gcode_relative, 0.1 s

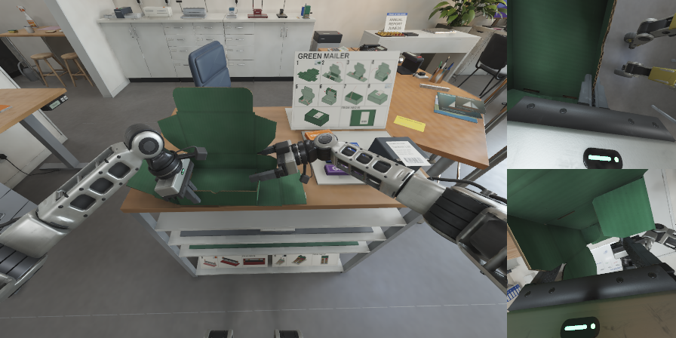R 505 -4 933, -1 94 -34, -99 5 15, 110. L 409 163 900, -1 -28 -96, -100 0 1, 3. Base. Head 0 47. Camera 120 0 1328, 68 0 -73, 0 -100 0

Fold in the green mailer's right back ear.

T1 G91 G1 X-2.0 Y0.6 Z-4.9 A-0.1 B-0.2 C-0.1 S110.0
T2 G91 G1 X0.0 Y0.0 Z0.0 A0.0 B0.0 C0.0 S0.0
